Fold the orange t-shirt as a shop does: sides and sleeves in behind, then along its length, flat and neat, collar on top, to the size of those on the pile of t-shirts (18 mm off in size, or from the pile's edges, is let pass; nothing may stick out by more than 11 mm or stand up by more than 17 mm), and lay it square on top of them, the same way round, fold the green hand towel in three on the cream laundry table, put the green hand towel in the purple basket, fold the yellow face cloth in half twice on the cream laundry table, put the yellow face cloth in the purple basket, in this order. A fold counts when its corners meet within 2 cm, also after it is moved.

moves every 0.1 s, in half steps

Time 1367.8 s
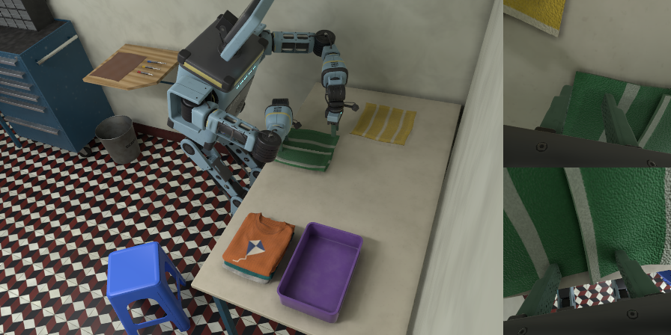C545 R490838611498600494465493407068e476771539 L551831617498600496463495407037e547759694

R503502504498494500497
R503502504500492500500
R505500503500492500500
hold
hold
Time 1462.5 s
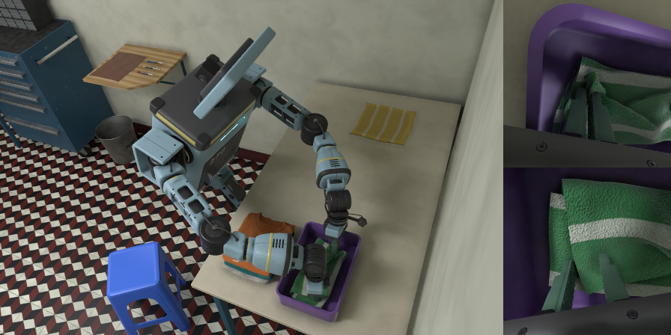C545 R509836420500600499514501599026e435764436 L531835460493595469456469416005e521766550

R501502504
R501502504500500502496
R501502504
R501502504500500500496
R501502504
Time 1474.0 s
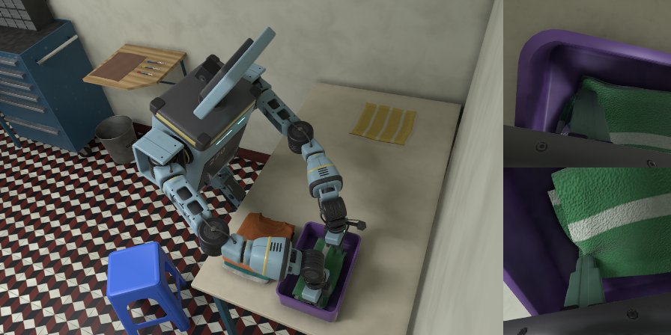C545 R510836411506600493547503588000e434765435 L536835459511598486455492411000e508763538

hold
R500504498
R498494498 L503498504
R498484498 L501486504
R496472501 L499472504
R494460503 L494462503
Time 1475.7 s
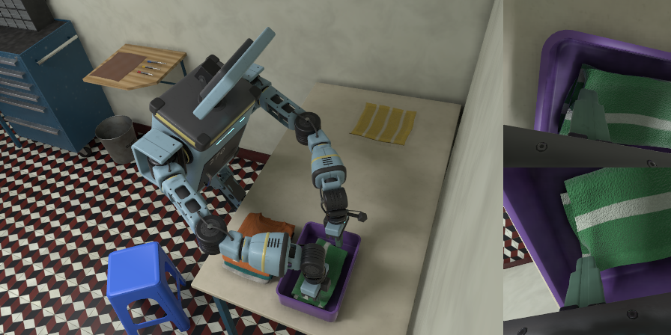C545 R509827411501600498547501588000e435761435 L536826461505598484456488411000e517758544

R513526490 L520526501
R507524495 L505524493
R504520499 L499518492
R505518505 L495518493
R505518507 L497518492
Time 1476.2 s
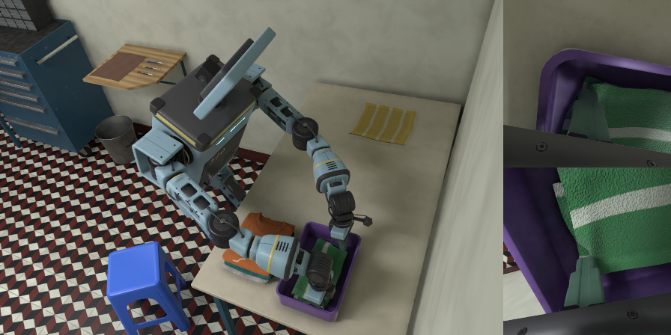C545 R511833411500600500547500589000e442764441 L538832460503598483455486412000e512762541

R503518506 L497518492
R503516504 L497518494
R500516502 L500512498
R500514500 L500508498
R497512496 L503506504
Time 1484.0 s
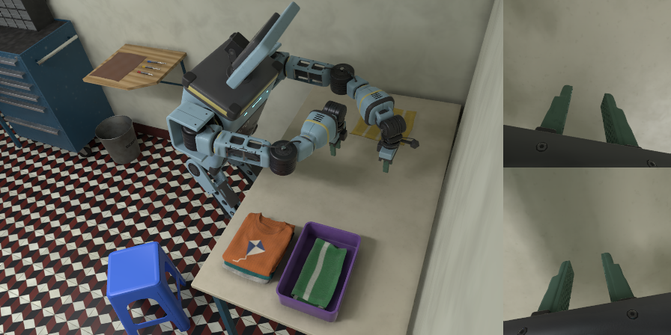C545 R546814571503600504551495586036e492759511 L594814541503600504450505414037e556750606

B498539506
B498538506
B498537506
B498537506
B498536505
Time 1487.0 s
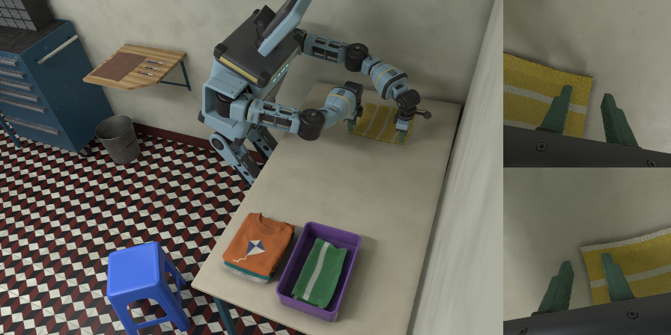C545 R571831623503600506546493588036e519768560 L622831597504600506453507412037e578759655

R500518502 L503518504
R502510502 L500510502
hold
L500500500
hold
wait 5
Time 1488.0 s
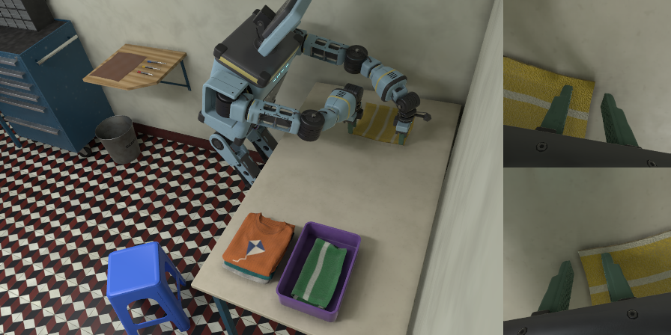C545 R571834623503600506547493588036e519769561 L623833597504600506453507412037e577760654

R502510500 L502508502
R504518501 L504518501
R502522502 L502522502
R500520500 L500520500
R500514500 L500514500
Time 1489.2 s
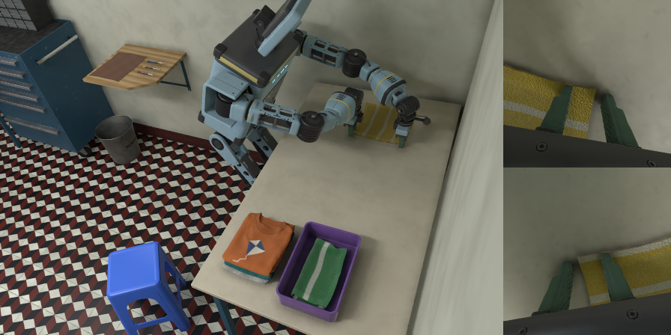C545 R571839624504600507547492588032e518772562 L623839597504600506453508412036e575764652

L500502500502500500500
R500502500502500500495 L500502500502500500495
L500502500502500500500
R500502498502500498494 L500502500502500500494
L500502500502500500500
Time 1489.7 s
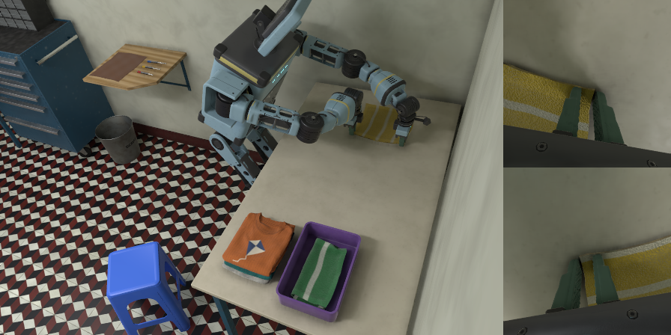C545 R571839624505600508546490588016e518772561 L623838597505600508453509412016e574764651

R502502500502500500496 L500504502502500500495
R502502500502500500500 L500504502502500498500
R500502500502500500500 L500504502504500497500
R500502500
hold
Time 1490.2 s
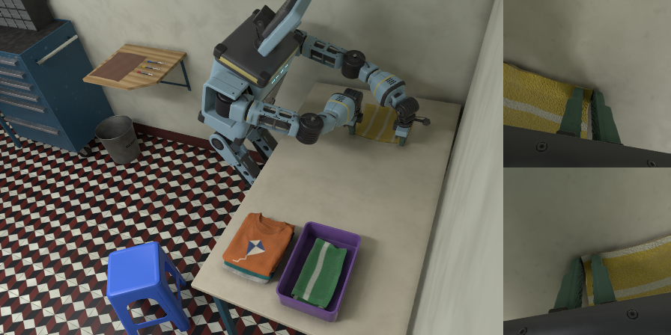C545 R571839623505599510546489588013e518772560 L623838597506599510453512412012e574764650

hold
R500502500500500500494 L500502502500500502494
R500502500500500500494 L500502500500500502494
R500502500500500500494 L500504500
hold
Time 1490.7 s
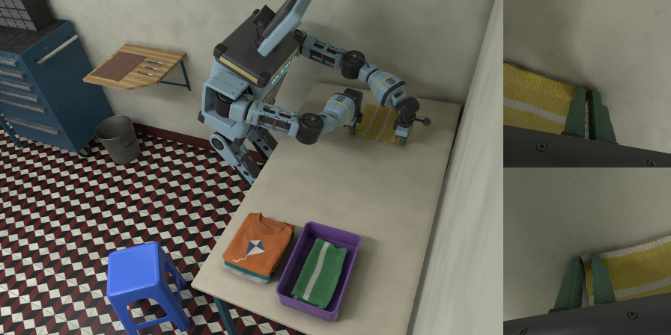C545 R571839623506599510546489588012e518773560 L623838597505599510453512412006e573764649

hold
hold
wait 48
R500502500 L500502500
R500496500 L500498500
R500492500500500500490 L500494500498500500490
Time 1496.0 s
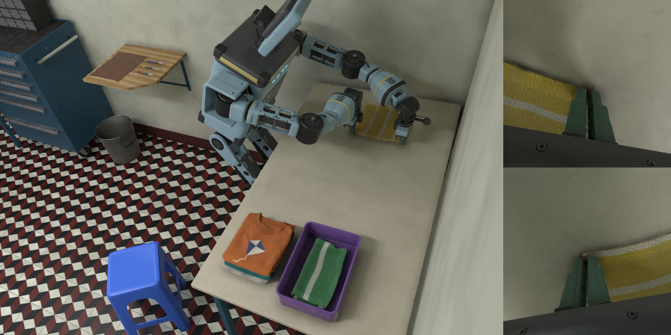C545 R571838623506599510546489588005e518772560 L623837597505599511453512412005e574763649

R498490498498500502500 L497490496
R495488493496500503500 L495486493496500501500
R492486491 L490486491496500503500
R493492493498500500500
L498498498
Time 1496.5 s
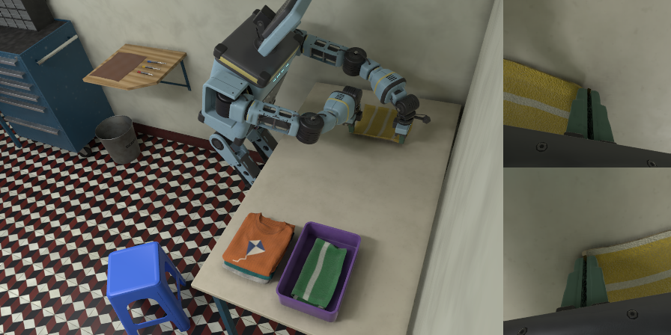C545 R570835622505600508546491588003e518770558 L622835596504600508453509412003e575761652

hold
hold
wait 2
R493500497 L493500497498500500500
R487500494 L487500494
R480500489498500502500 L480500489498500498500
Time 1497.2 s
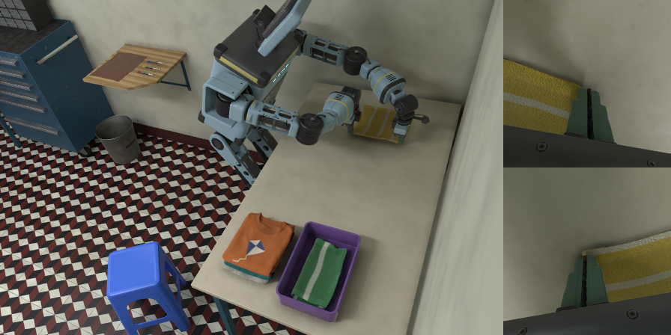C545 R568835621504600508546491588003e517770557 L620835595504600507453508412003e576761653

R475500486 L473500486
R471500484 L469498485498500500500
R467500481498500500500 L467498483498500500500
R465500481496500503500 L467500481496500499500
R467500481 L467500481
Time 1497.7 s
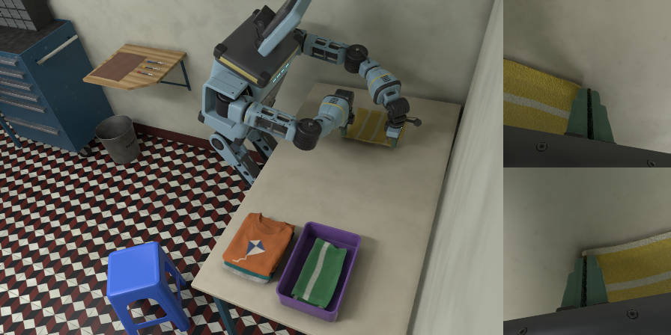C545 R560835616503600506547494588003e515770550 L611834590506600504454507412003e577760655

R467500481 L467500483498500500500
R467500481498500500500 L467500481498500500500
R467500481 L465500481
R467500481498500502500 L465500481498500500500
R465500481 L465500481496500501500
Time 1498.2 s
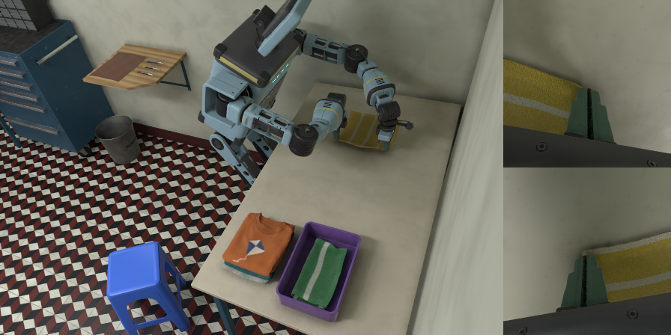C545 R550835611502600505547495588003e511771542 L602834585506600503454505411003e577760654

R463500482498500502500 L465500481
R464500480 L465500481
R464500480498500500500 L464500480498502500500
R466502479498500502500 L466500479
R468502479498500502500 L466500479498500500500
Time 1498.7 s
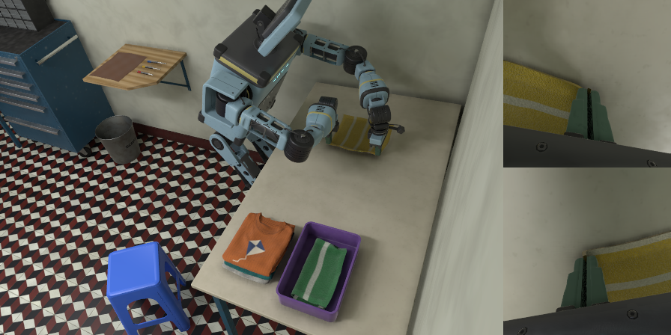C545 R541835605501600503547497588003e506771535 L592834579505600501453503412003e576760652

R470500479 L470500479
R470500477498500500500 L470500477498500500500
R471500474e484490476 L471500474
R473500472496500503500 L473500472498500498500
R475500470 L475500470498500498500
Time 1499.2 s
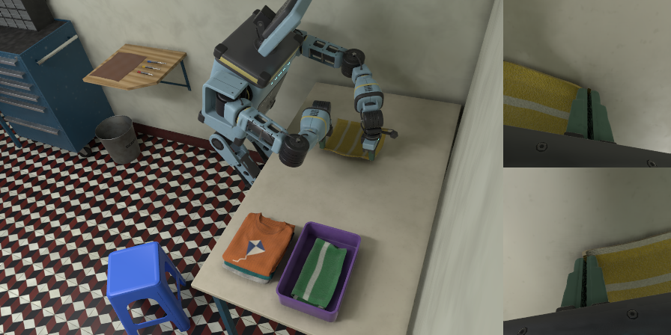C545 R533835598500600501547499588003e501769528 L585834572506600499453502412003e573760647

R475500470 L477500469496500501500
R477500469 L477500469496500501500
R476500467498500500500 L476500467
R478500467 L478500467
R480500467 L480502467
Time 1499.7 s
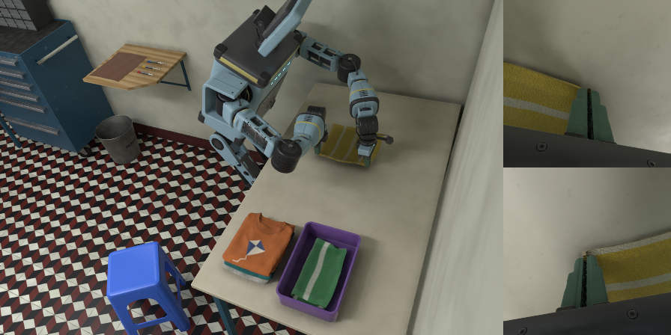C545 R527835589500600500547500588003e493768521 L579834563506600497453500412003e567761640

R483500468 L483502468
R485500472 L485500472
R489500480 L488500478
R493500485 L491500485
R497500492 L495500493
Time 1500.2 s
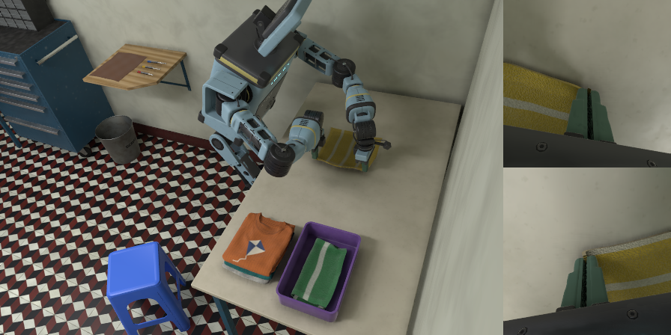C545 R524835583500600500547500588003e487768516 L575834557506600497453500412003e561762633

hold
hold
R500500500
R500500500 L502498500
R503496504 L503494504
R504492510 L506490509
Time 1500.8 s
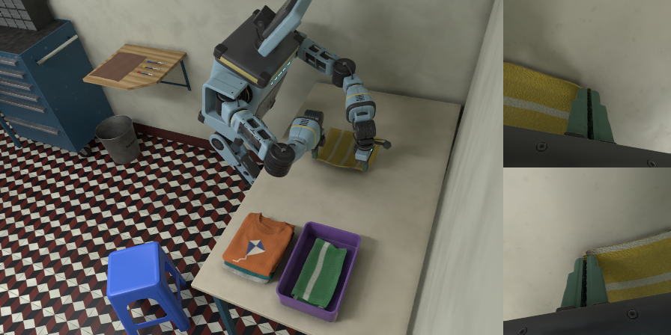C545 R524834584500600500547500588003e487767516 L576834558506600497453500412003e561762633

R507486515 L509486515
R509480517 L509482519
R511476520e525484514 L511478520
R514476524 L512476522500500502500
R512476524 L512474524
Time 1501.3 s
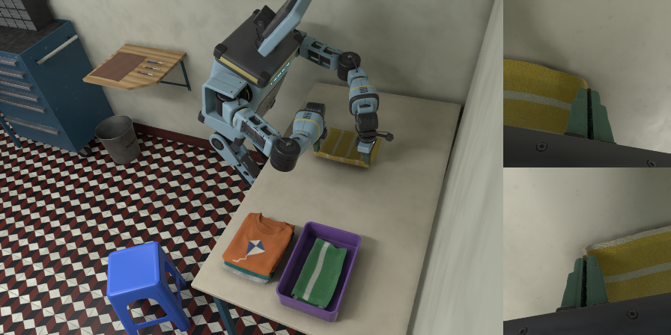C545 R527828589500600500547500588003e493765519 L579828563506600497454500411003e567758639

R512476524 L512476526
R512474524 L514474526
R514474524 L514474524502500502500
R512474524 L512474524
R512474524 L512474524
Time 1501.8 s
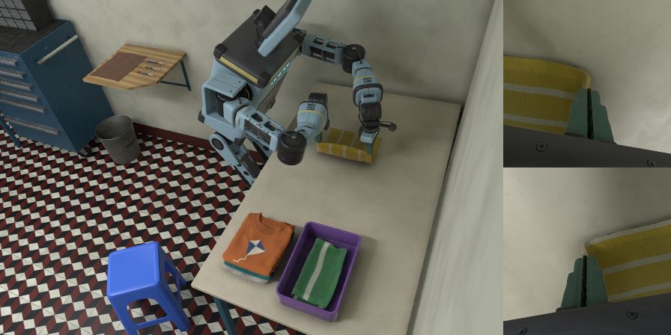C545 R530821596500600500547500588003e499762524 L582821570505600498454501411003e573754646

R514472524 L512472524500500502500
R514474526 L512474524
R512478526 L514476526e516478526
R512480526 L514480526500500502500
R515484528 L515486528
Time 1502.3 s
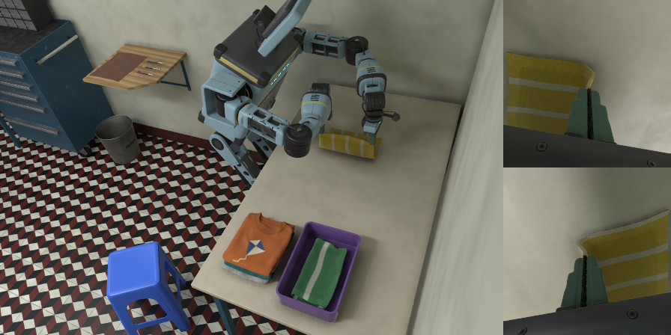C545 R534815603500600500547500588003e505759530 L586814577503600498454500411003e578749653

R515488530 L515488532502500502500
R518492534 L518492534503500504500
R518496534 L517496532
R515504530 L515504532
R515512528 L515512530500502502500
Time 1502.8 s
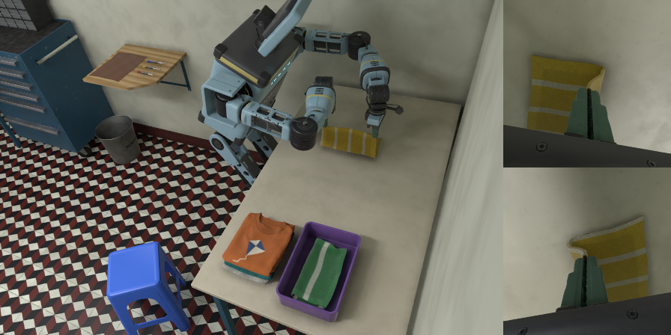C545 R538814612500600500547500588003e511759538 L590814586502600499454500411003e581748661

R515520528 L513520528
R515524528 L514526526500500502500
R512526526 L514526524
R512526524 L514526524
R512526524e510508525 L512526524
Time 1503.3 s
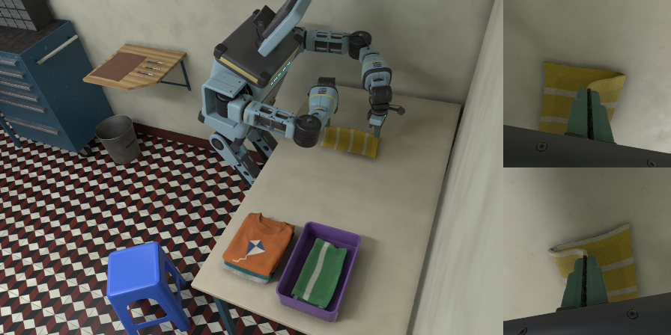C545 R542821619500600500547500588003e515762545 L593820593500600500453500412003e583751667

R514526524e510506527 L514526524
R514526524 L514526524
R512528522 L512526524
R509526521 L509526521
R509522517 L509522517
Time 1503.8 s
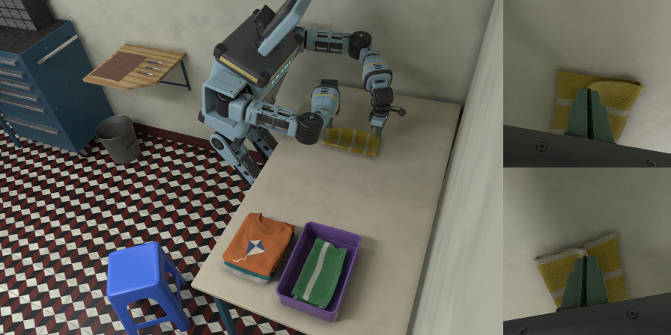C545 R545828625500600500547500588003e517765552 L597828599500600500453500412003e585755673

R508518513 L508518513
R506514509 L505514507
L503508504
hold
R500500500
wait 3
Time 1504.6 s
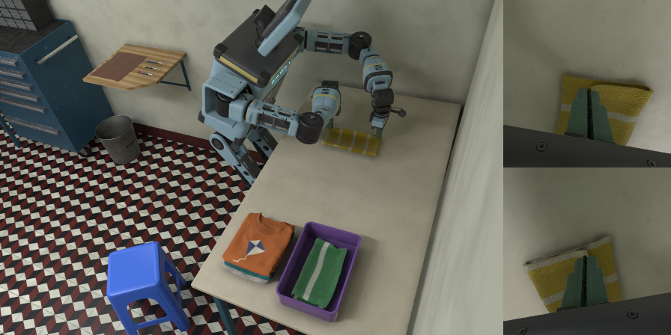C545 R546830627500600500547500588003e517767555 L598830601500600500453500412003e585756674

R501504504 L503504506
R504510510 L504508510
R504512512 L504512512
R504512512 L504512512
R504512512 L504512512
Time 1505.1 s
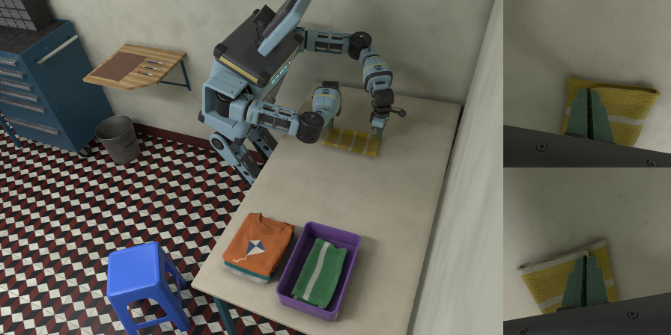C545 R547833629500600500547500588003e518768557 L598832603500600500453500412003e585757676

R504512512 L504512510
R506512509 L504512510
R505512507 L506512509
R503512508 L505514507
R503512508 L503514506
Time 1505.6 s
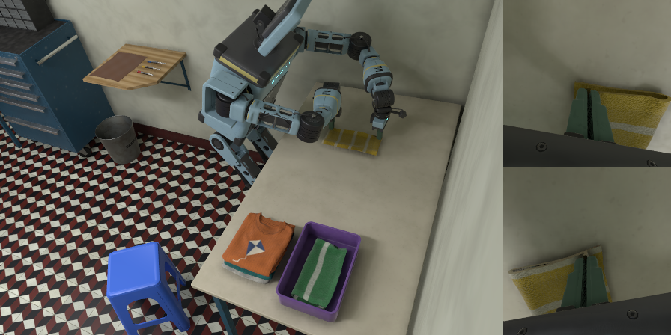C545 R548836632500600500547500588003e518770560 L599836606500600500453500412003e585759678

L501508504
R500506502
hold
hold
R500502500500500502510 L502498502500500500510
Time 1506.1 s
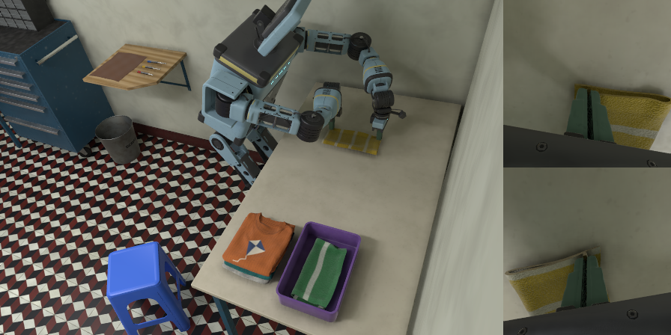C545 R548836632500600500547500588006e518770561 L600836606500600500453500412003e585759678

R500500502500500500516 L503496504500500500515
R501498504 L503496504
R503498506502500500500 L503498504502500500500
R506500509 L505500507
R506502513502500500500 L508502513502500500500
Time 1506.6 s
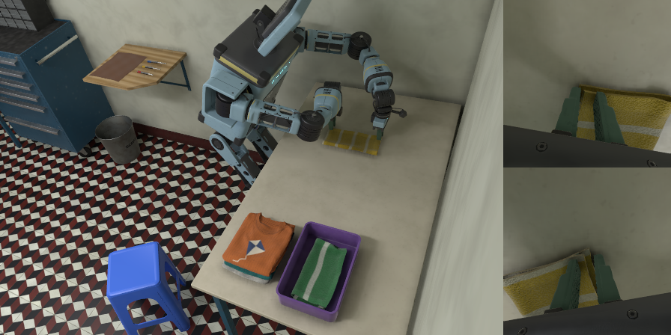C545 R549836634500600501547499588019e519771562 L601836608501600501453501412018e585759679

R507502517504500497500 L509500517504500497500
R509500517504500497500 L509500517504500497503
R509500515504500497500 L509500515
R508498513 L506500513502500500500
R506492511502500500500 L506492509504500497500
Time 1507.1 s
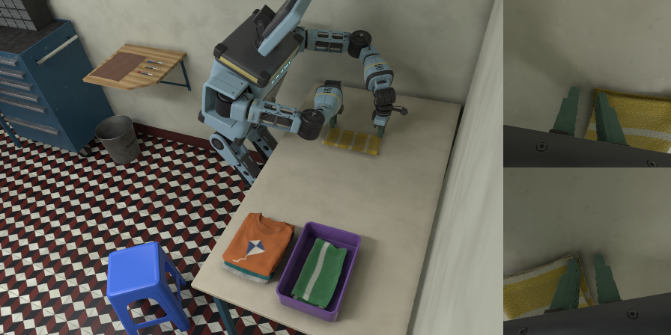C545 R551836638502600504547496588019e519771565 L603836612502600504453504412021e586758682

R503482506502500500500 L503482506
R499470496 L498470498500500500500
R496460488498500500500 L494460491498500502500
R491454483496500503500 L491454483496500503500
R489458480494500503500 L489458480496500503500
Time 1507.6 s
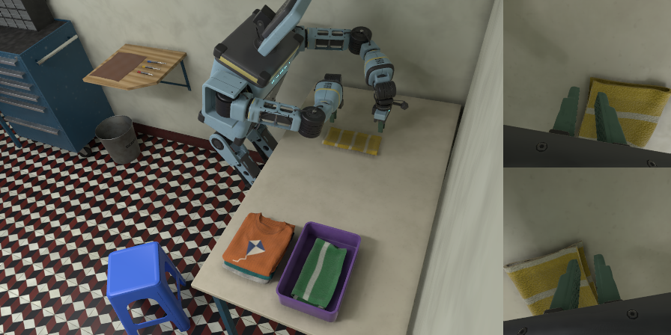C545 R550826636501600503547497588019e520767563 L602826610501600502453503412021e586754682

R491476485 L491474485
R497490494
hold
hold
hold
hold
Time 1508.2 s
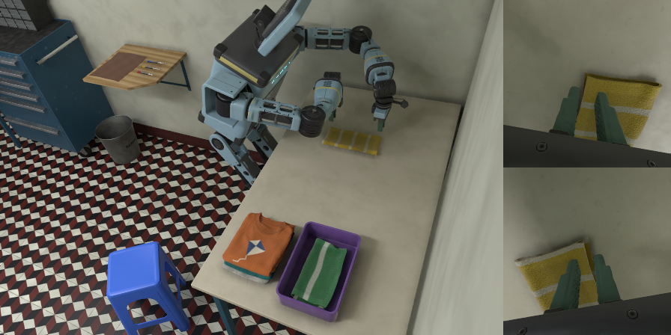C545 R549824635501600501547498588019e520765562 L601824609501600502453502412021e586753681

R500502498500494500503 L502496498498500500500
R497502496500486500504 L506492497
R497500496498480500500 L510488498
R497498494498476500503 L510484496
R497500494498470500500 L512480496
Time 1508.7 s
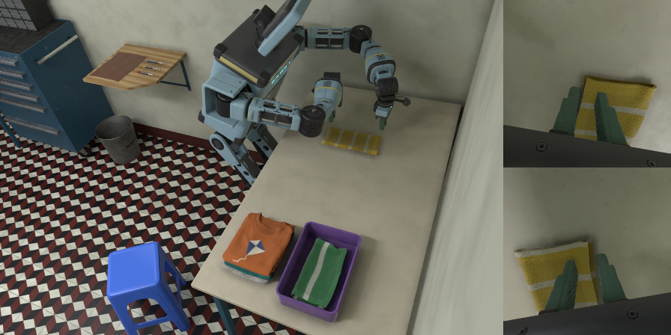C545 R549824634500600500531499595026e520764561 L603821608501600501453501412021e586752681

R497500492498468500500 L513478496
R497500492498466500500 L515480495
R496500490498466500505 L515482495
R496500490498466500500 L513482496
R496500490498466500500 L513482496498500502500
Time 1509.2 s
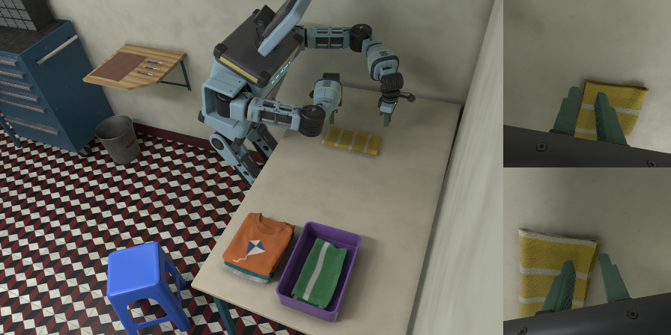C545 R548824631501600499499501600031e520762560 L607815607501600501453501412021e586749679

R496500490498466500500 L515484495
R497500492498466500504 L517486495
R497500492498466500500 L515486495
R496500490498468500503 L513488496
R496500490498468500500 L515490495
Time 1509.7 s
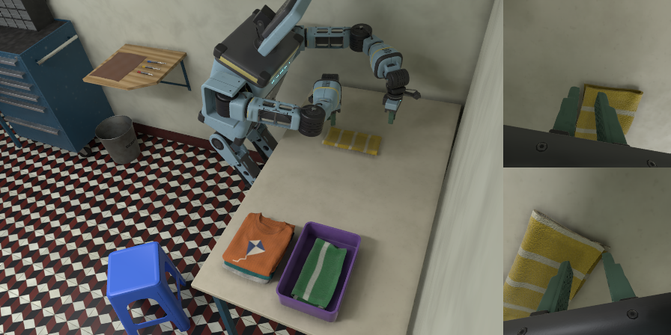C545 R547824629501600497468503595038e520761558 L611812606500600501453501412021e586748678

R496502490498466498503 L515490495
R496506490498466498500 L515490495
R496508490498466498503 L515490495
R498508490498466498500 L518492497
R498510490498468498500 L516492497
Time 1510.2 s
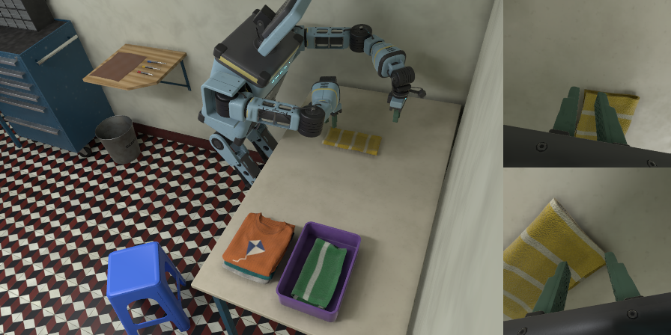C545 R546826626504600496439506579044e519759556 L616809605500600501453501412021e585747675

R496512490498468498500 L515492495
R496512490498466498505 L517492495
R498514490498466498500 L517494495
R498516490498468498500 L516494497
R496514490498470498500 L516496497
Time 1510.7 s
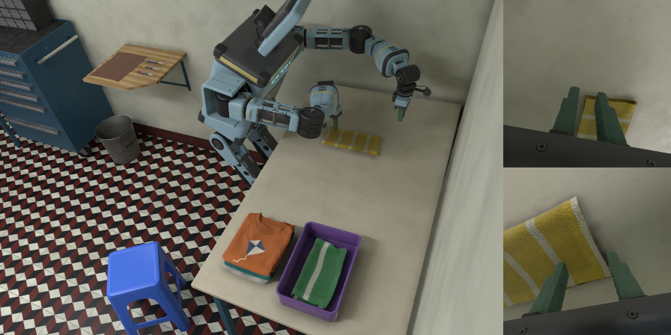C545 R545830623507600495418509556049e519759553 L620807604500600501453501412021e585747672

R497512492500472498504 L516496497
R499510494500478500500 L512498498
R499508496498486500500 L508500499
R500504498500492500500 L504500499
hold
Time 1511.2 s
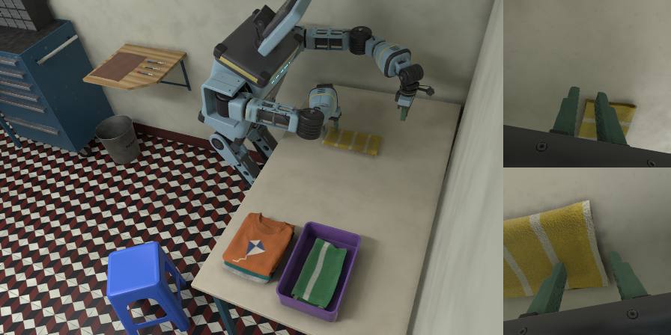C545 R545832622509600496410510543053e518759552 L622807603500600501453501412021e584747669

R500500500500500500500
hold
R500502500
R500514500e503498504
R500526500e501508504
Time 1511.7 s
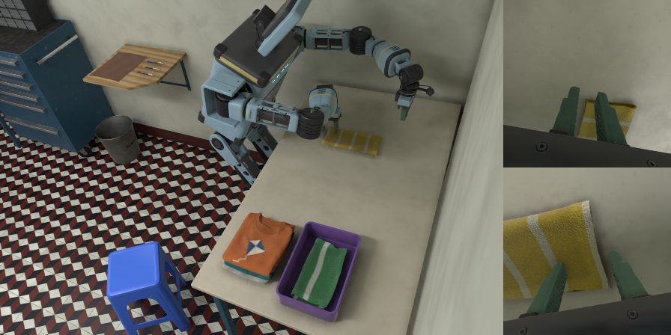C545 R545834622509600496410510543053e518759552 L622807603500600501453501412021e584747669

R500526500
R500522500
R500516500
R500512500
hold
